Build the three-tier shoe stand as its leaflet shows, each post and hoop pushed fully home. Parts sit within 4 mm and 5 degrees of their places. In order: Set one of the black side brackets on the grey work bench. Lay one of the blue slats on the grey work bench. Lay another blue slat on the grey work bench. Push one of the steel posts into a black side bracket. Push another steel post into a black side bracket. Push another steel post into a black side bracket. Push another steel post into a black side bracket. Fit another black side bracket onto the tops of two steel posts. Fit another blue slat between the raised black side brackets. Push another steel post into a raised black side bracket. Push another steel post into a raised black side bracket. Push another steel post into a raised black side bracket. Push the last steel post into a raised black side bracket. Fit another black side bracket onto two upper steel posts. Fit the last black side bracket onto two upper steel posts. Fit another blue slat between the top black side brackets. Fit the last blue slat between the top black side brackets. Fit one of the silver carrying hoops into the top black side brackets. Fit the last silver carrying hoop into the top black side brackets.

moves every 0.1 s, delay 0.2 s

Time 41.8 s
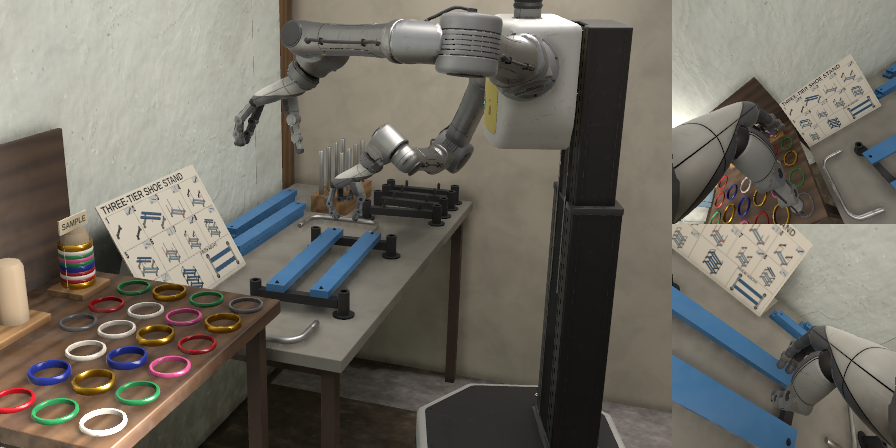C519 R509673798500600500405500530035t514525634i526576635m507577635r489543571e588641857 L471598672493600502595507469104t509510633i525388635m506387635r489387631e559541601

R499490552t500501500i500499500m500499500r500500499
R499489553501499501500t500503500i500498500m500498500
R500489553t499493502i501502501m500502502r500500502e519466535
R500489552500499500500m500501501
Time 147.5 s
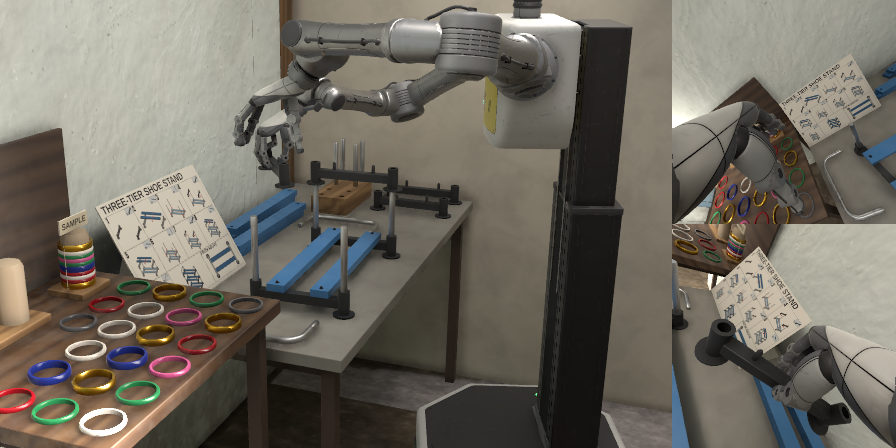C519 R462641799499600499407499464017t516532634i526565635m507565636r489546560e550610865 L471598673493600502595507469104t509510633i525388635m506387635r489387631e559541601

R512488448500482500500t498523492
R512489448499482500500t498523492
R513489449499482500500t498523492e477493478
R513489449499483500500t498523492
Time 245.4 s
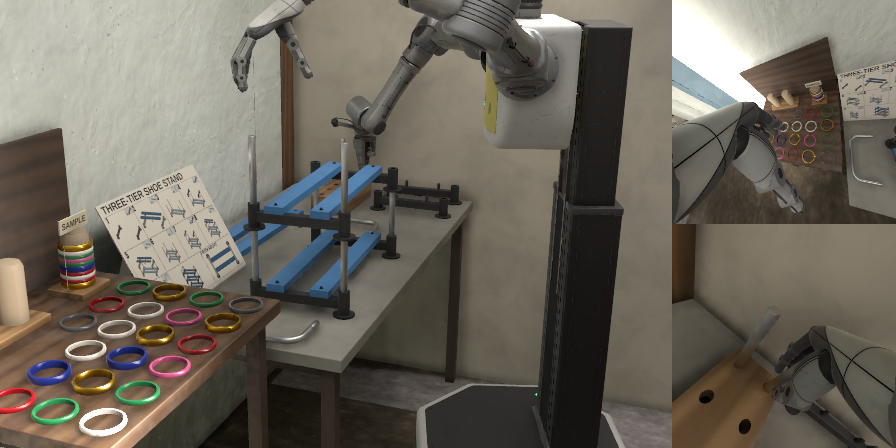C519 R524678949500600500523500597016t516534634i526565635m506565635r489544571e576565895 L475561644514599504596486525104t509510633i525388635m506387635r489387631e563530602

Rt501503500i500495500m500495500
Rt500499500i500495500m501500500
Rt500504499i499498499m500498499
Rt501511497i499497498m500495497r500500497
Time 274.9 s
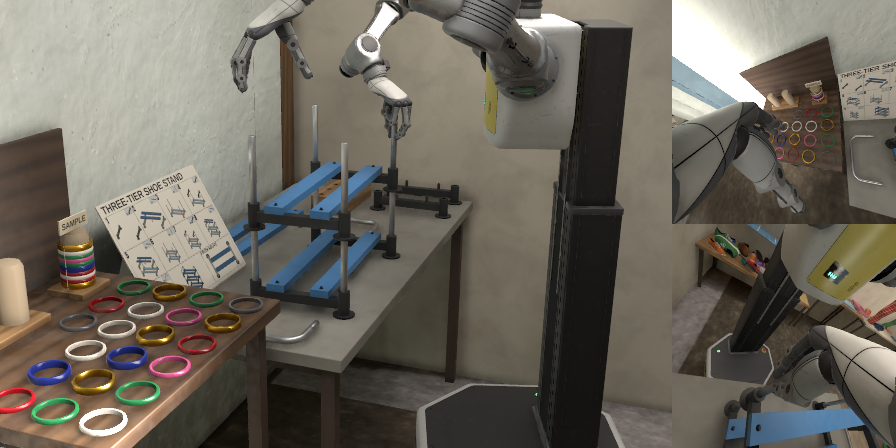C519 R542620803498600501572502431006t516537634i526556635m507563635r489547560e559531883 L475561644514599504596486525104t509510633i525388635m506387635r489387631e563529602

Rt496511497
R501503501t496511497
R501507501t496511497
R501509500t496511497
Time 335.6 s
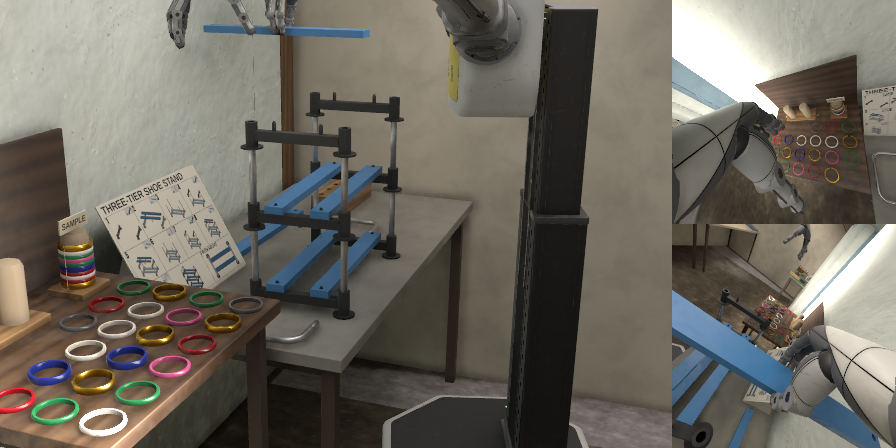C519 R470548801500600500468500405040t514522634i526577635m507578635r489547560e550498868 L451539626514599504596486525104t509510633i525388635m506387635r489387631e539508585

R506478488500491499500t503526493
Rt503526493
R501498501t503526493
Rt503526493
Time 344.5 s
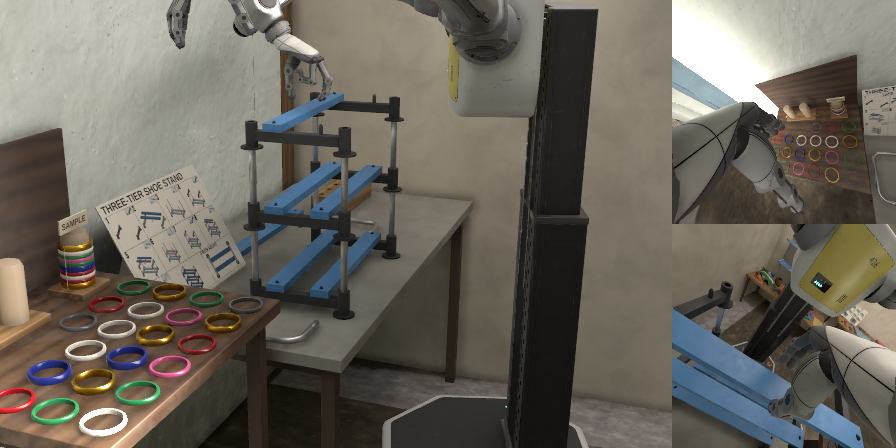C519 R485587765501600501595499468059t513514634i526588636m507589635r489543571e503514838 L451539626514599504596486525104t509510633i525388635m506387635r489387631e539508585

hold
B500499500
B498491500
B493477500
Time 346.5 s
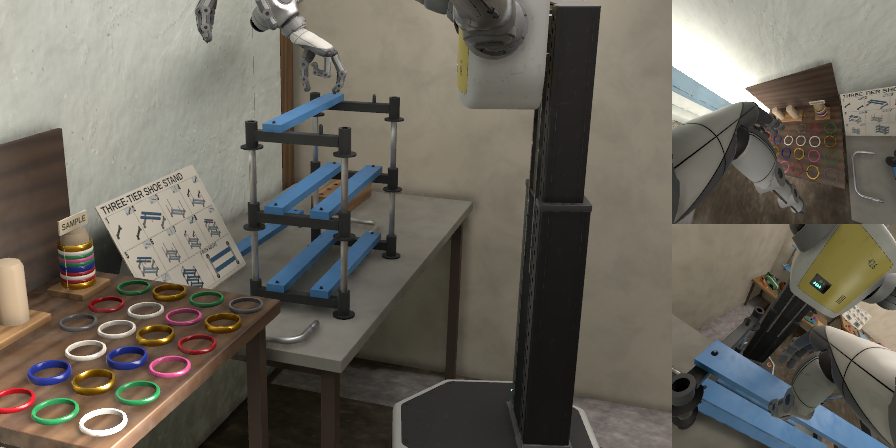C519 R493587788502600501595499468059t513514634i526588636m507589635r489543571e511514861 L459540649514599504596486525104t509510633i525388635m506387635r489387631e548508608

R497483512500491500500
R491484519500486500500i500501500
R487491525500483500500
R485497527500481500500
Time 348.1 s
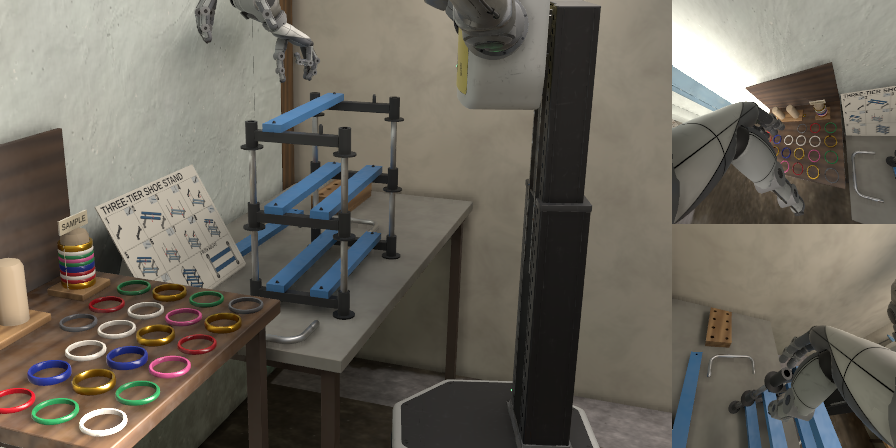C519 R473585821501600501577498563062t512512634i526590636m507589635r489543571e511504855 L459539650514599504596486525104t509510633i525388635m506387635r489387631e548508608

R488501517500480501500
R488502517501480501500
R488501517501481501500
R487501516500481500500
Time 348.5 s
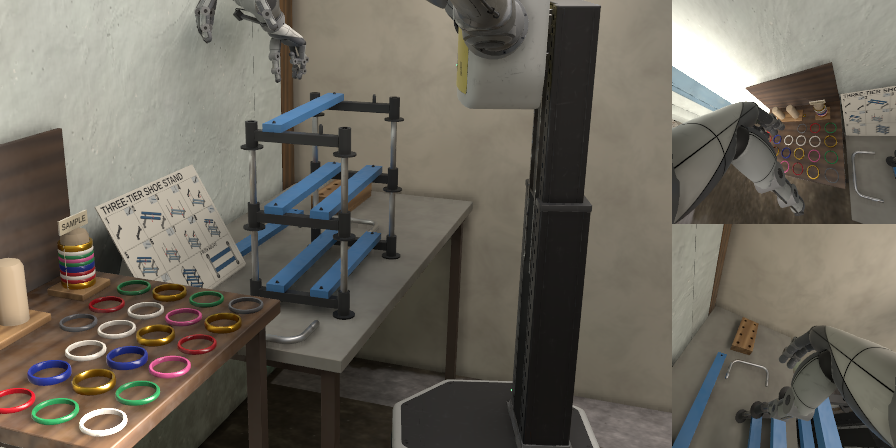C519 R468586827501600501559499581062t512512634i526590636m507589635r489543571e512501855 L459539649514599504596486525104t509510633i525388635m506387635r489387631e548508608

R487501515500480500500
R487502515500480501500
R488505514500481501500
R490509513500481501500
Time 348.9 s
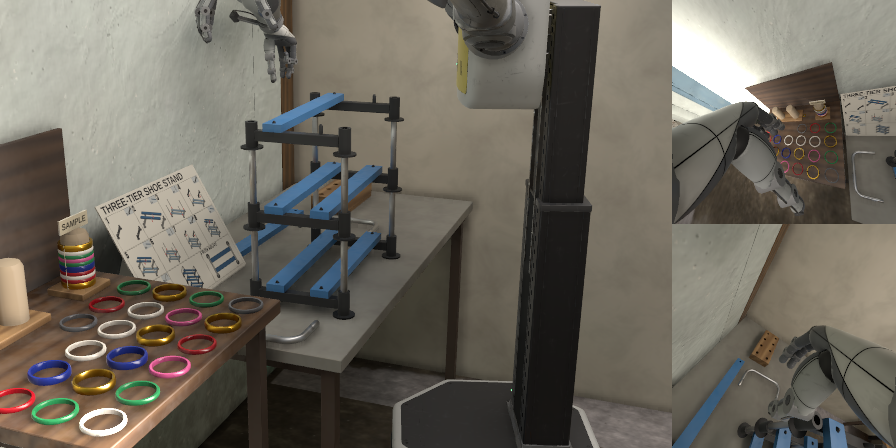C519 R461587834501600501530499595062t512512634i526590636m507589635r489543571e514500857 L459540649514599504596486525104t509510633i525388635m506387635r489387631e548508608

R491513511500480501500
R493516509500480501500
R495517507500482500500
R498510505500489501500
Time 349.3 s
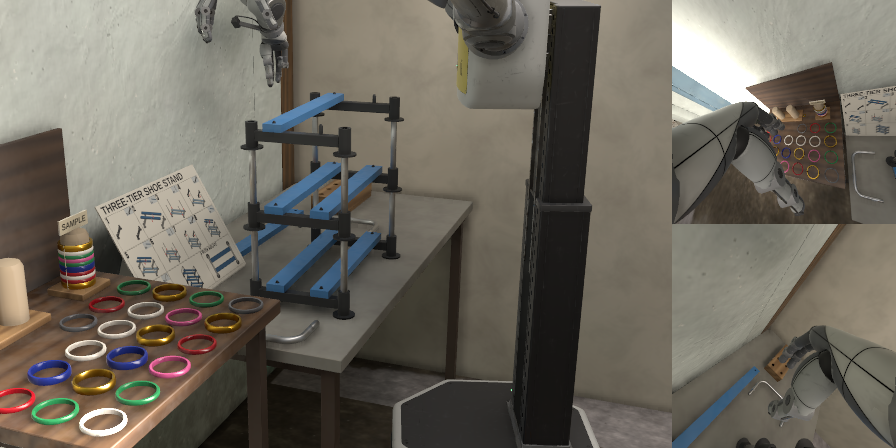C519 R458592838501600501505499600062t512512634i526590636m507589635r489543571e515502860 L459539650514599504596486525104t509510633i525388635m506387635r489387631e548508608

R500503502500496501500
hold
hold
R499508503500492500500
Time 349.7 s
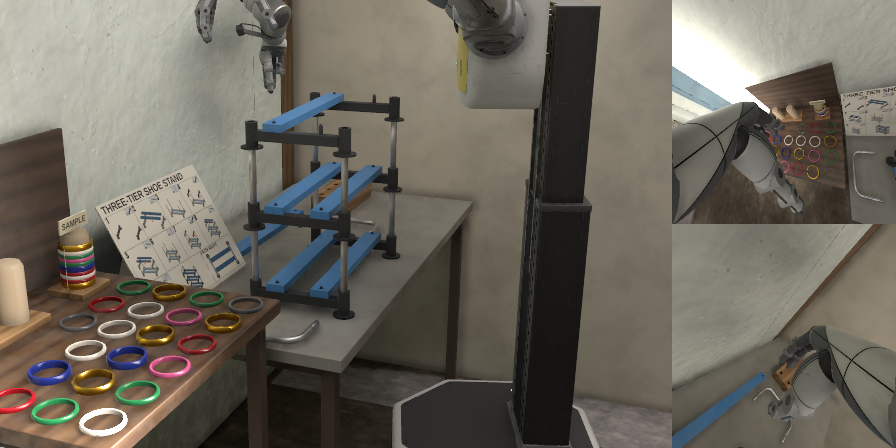C519 R457595839500600501495499600062t512512634i526590636m507589635r489543571e516502861 L459539650514599504596486525104t509510633i525388635m506387635r489387631e548508608

R497516505500484500500
R498520506500481500500
R498521506499481500500
R498521505499481501500
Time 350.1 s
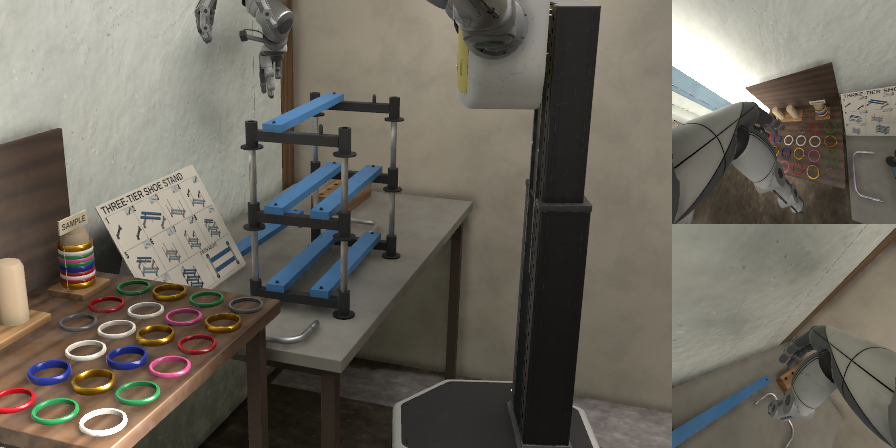C519 R455600840500600501477499597062t512512634i526590636m507589635r489543571e516504863 L459539649514599504596486525104t509510633i525388635m506387635r489387631e548508608

R498521505500481501500
R499522504500481500500
R498523503499480500500
R499524503499480501500
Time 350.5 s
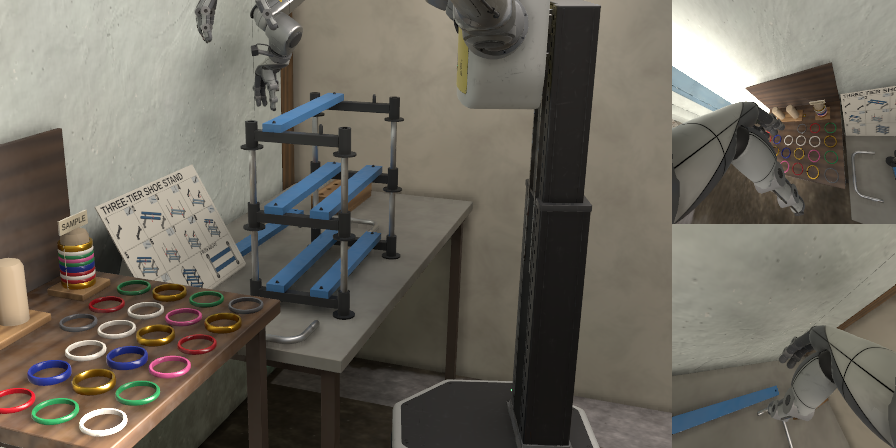C519 R454610842501600501451499587062t512512634i526590636m507589635r489543571e518508867 L459539650514599504596486525104t509510633i525388635m506387635r489387631e548508608

R499524504499481501500
R499525504500481501500
R499527503500481501500
R500530503499481500500
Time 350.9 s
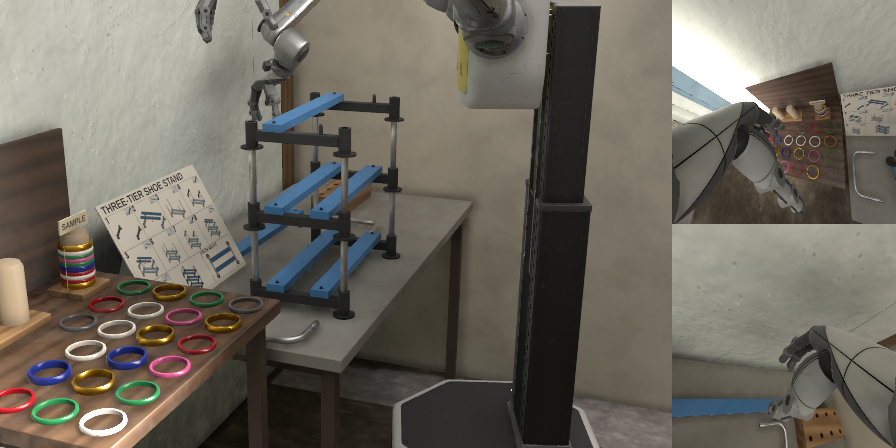C519 R452621843500600501428500569062t512512634i526590636m507589635r489543571e519513871 L459539650514599504596486525104t509510633i525388635m506387635r489387631e548508608

R500531503499481500500
R499535504499481501500
R499541504500482501500
R500547503500489501500
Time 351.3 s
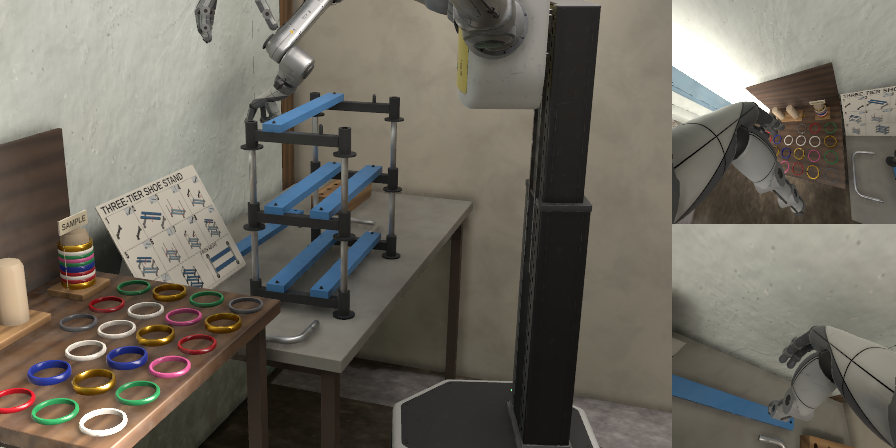C519 R452635844501600500411500546062t512512634i526590636m507589635r489543571e519521873 L459539650514599504596486525104t509510633i525388635m506387635r489387631e548508608

R499552502e486540490
R499553502499499501500e486542488
R500552502
R501551502
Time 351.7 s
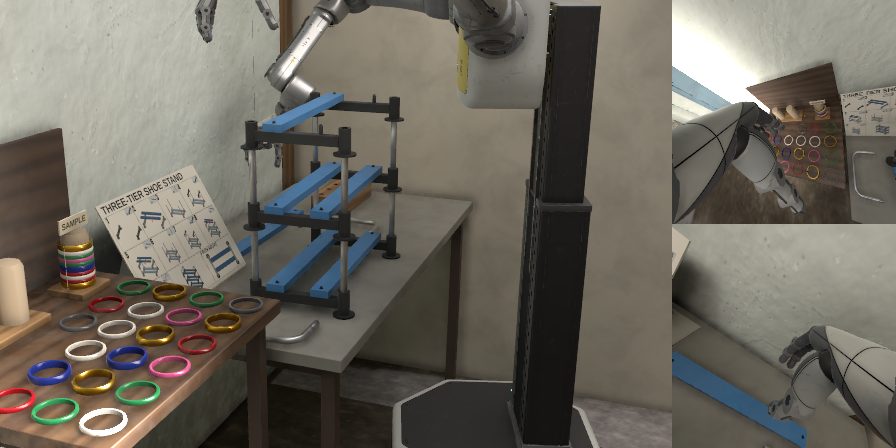C519 R451656845501600500407501536062t512512634i526590636m507589635r489543571e514536870 L459539650514599504596486525104t509510633i525388635m506387635r489387631e548508608

R501550502
R501547501
R501540501
R501532500
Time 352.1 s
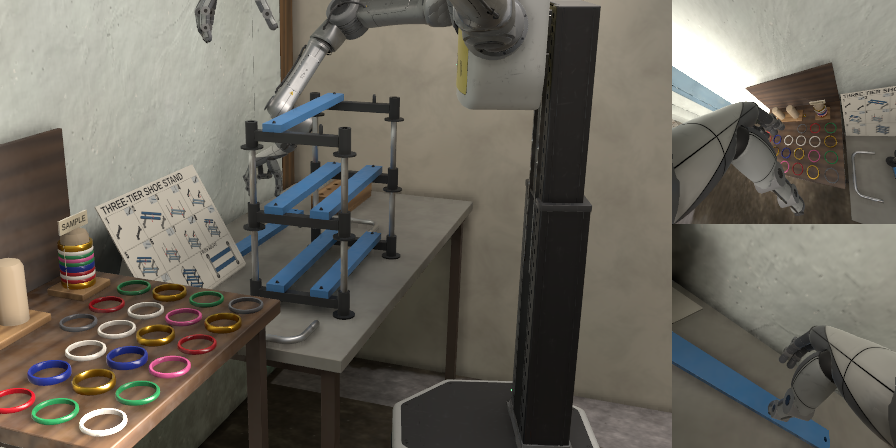C519 R451677846501600500407501536062t512512634i526590636m507589635r489543571e512554866 L459539650514599504596486525104t509510633i525388635m506387635r489387631e548508608

R501524500
R501514500
R501505501
hold
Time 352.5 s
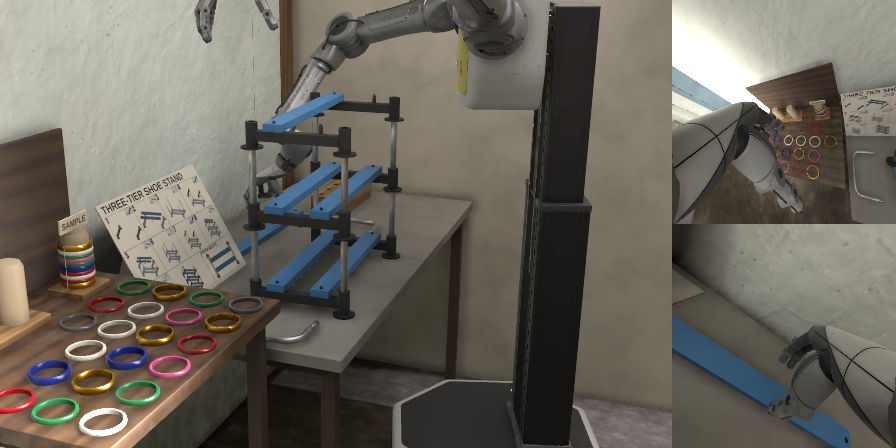C519 R450688846500600500407500536062t512512634i526590636m507589635r489543571e512564862 L459539650514599504596486525104t509510633i525388635m506387635r489387631e548508608

R501500500
hold
hold
R501509501
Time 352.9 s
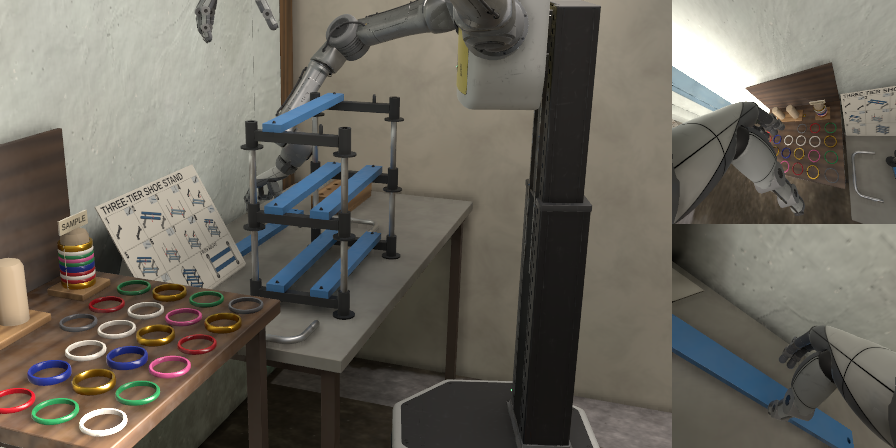C519 R450689845500600500407500536062t512512634i526590636m507589635r489543571e512564862 L459539650514599504596486525104t509510633i525388635m506387635r489387631e548508608

R502520501500501500500
R502525501
R502524501
R502520501e499520485
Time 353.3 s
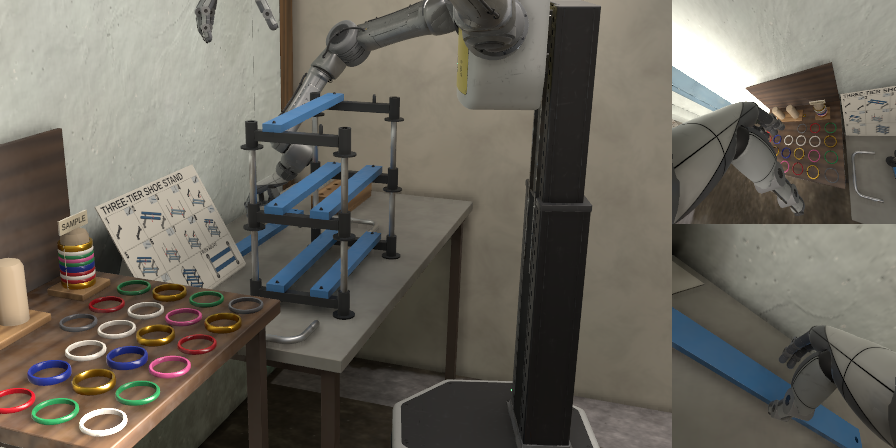C519 R451697846500600500407501537062t512512634i526590636m507589635r489543571e513570859 L459539650514599504596486525104t509510633i525388635m506387635r489387631e548508608

R502515500
R501507500
hold
hold
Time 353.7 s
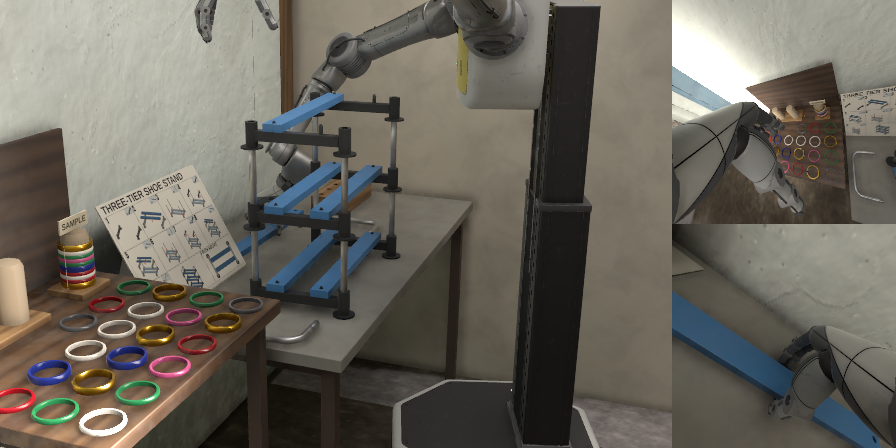C519 R451702846500600500407500537062t512512634i526589636m507589635r489543571e513576855 L459539650514599504596486525104t509510633i525388635m506387635r489387631e548508608

Rt500502500i500499500m500498500
Rt501505500i500495500m500495500
hold
Rt501505500m500495500
Rt501504500i500495500m500495500
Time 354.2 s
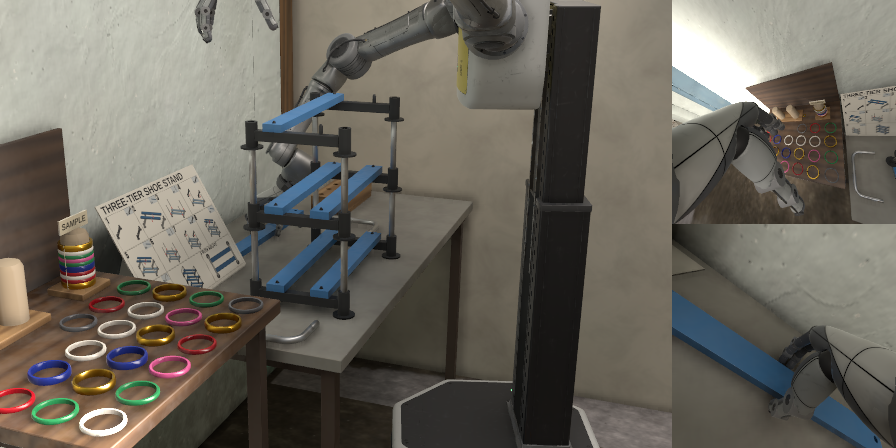C519 R451703846500600500407500537054t513516634i526587636m507585635r489543571e513576855 L459539650514599504596486525104t509510633i525388635m506387635r489387631e548508608

Rt501504500i500495500m500495500
Rt501504500i500495500m500495500
Rt501504500i500494500m500495500
Rt500499500i500494500m500495500
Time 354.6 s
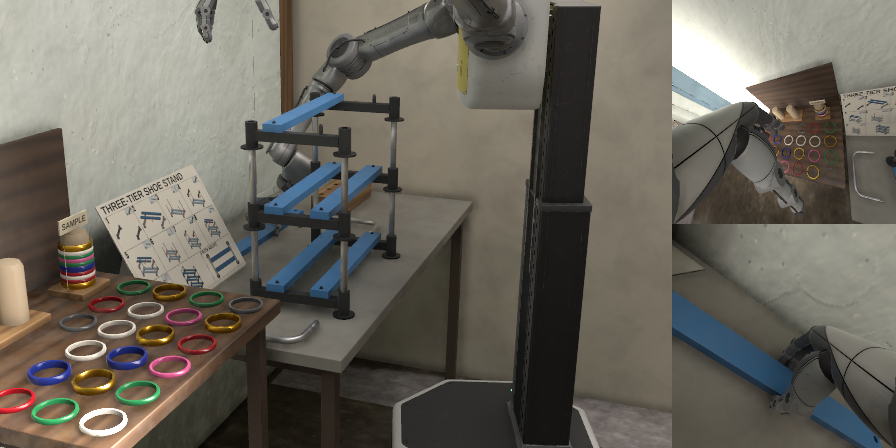C519 R451702846500600500407500537046t513520634i526583636m507580635r489543571e513576855 L459539650514599504596486525104t509510633i525388635m506387635r489387631e548508608

Ri500494500m500501500
Ri500493500m500501500
Ri500493500
Rt500501500i500497499m500499500
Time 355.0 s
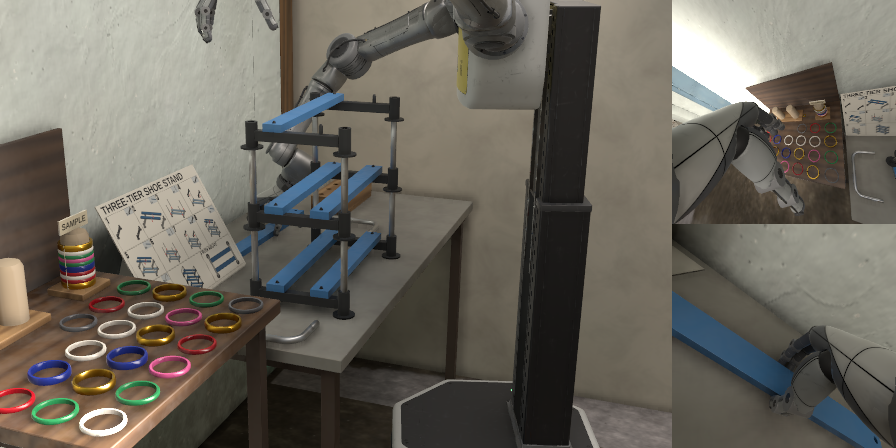C519 R451702846500600500407500537045t513518634i526578636m507579636r489543571e513576855 L459539650514599504596486525104t509510633i525388635m506387635r489387631e548508608

Rt501511498i499494498m500495498r500500499
Rt502522496i498490497m499490497r500500497
Rt502528493i498486496m499488496
R502499501t502526494r500500497
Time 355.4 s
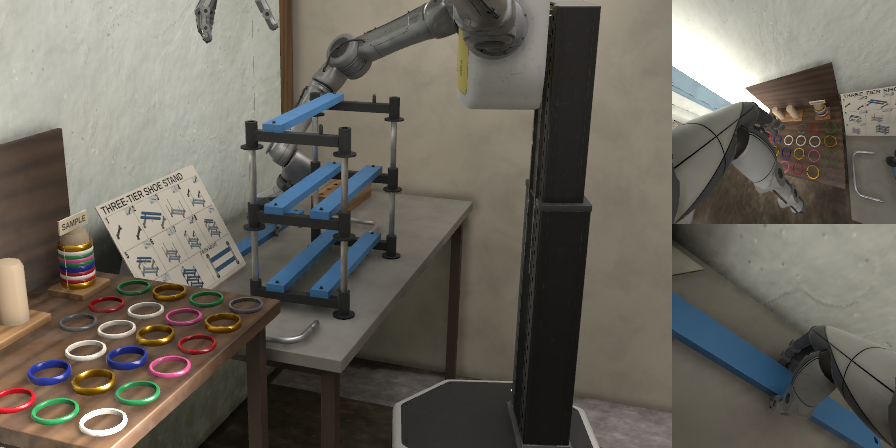C519 R451703846500600500407500537041t514520634i526577635m507577635r489543570e513576855 L459539650514599504596486525104t509510633i525388635m506387635r489387631e548508608

R502493501t502526494i498484496r500500497
R501487501t502525494m500488497r500500497
R500484500t502526494i498485497r500500497
R501485500t502526494r500501497
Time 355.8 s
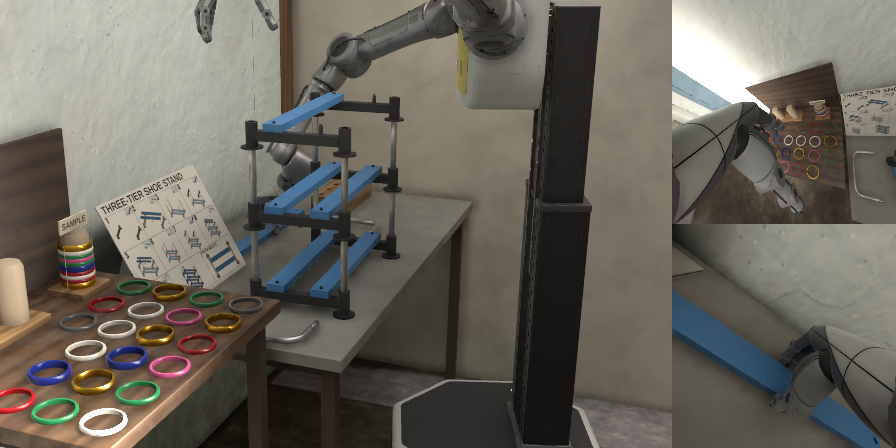C519 R451700846500600500407500537040t514521634i526576635m507576635r489544566e513574857 L459539650514599504596486525104t509510633i525388635m506387635r489387631e548508608

R502490500t502526494r500501497
R502496500t502526493
Rt501526493r500501498
Rt501526493
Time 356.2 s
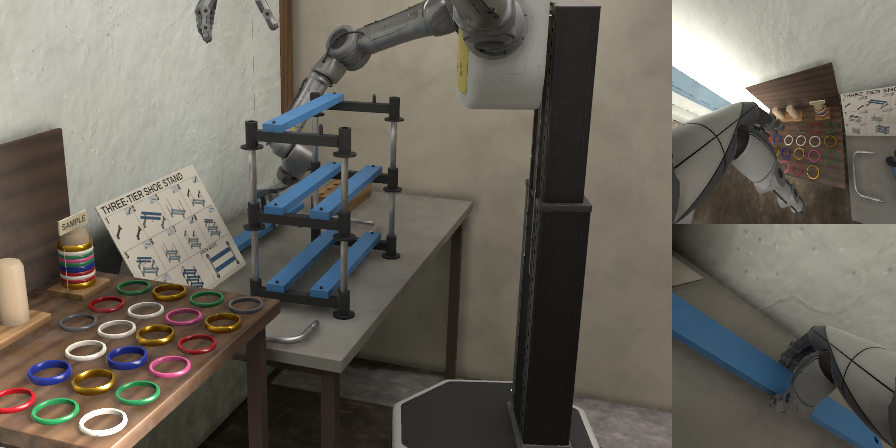C519 R451697846500600500407500537040t514520634i526576636m507576635r489544562e512571859 L459539650514599504596486525104t509510633i525388635m506387635r489387631e548508608

R501496500t501526494r500501499
R501484500t501526494m499489496r500501499
R501471501t501526494
R501458501t501526494
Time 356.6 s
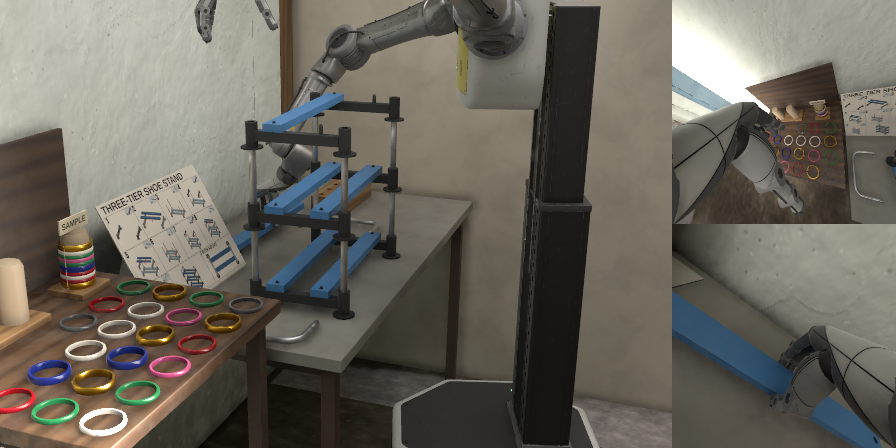C519 R451694846500600500407500537040t514521634i526576636m507576635r489546561e512569860 L459540650514599504596486525104t509510633i525388635m506387635r489387631e548508608

R501451500t501526494
R501448499t501526493i499486496
R502450499t501526493
R502450500t501526493e501459507
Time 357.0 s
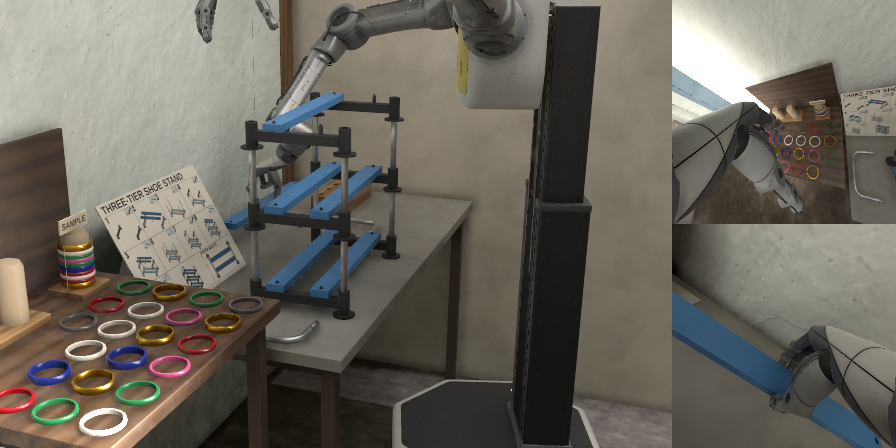C519 R451675846499600500407499537040t514520634i526576636m507576635r489546560e513552867 L459539650514599504596486525104t509510633i525388635m506387635r489387631e548508608

R502449500t501526494
R502446499t501526494
R502445498t500526494
R502445498t500527494
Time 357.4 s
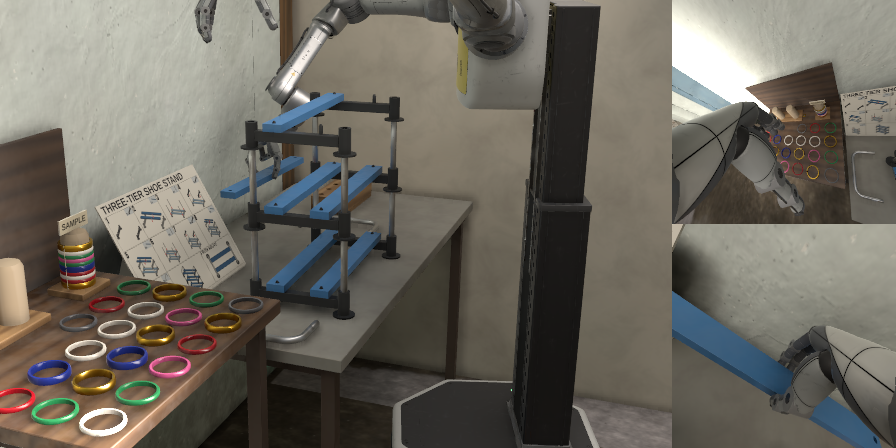C519 R451650845499600500407499537040t514520634i526576635m507576635r489546560e516534872 L459539650514599504596486525104t509510633i525388635m506387635r489387631e548508608

R502445497t500527494
R502445497t500527494e511463502
R502445496500499499500t500527493e513464502
R503445495t500527493e515465502
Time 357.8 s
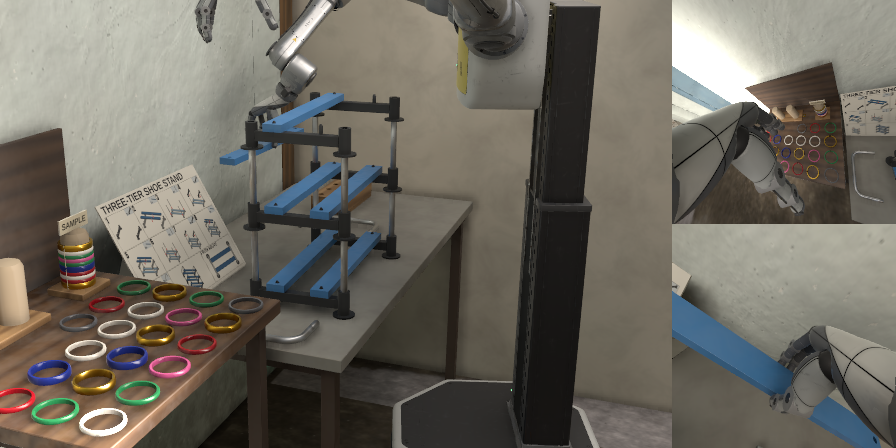C519 R451627844499600500407499537040t514520634i526576635m507576635r489546560e522517875 L459539650514599504596486525104t509510633i525388635m506387635r489387631e548508608

R503445494500499500500t500527493e516468502
R503446493t500527493e517470502
R504446492500499499500t500527493
R504446490500499499500t500527493
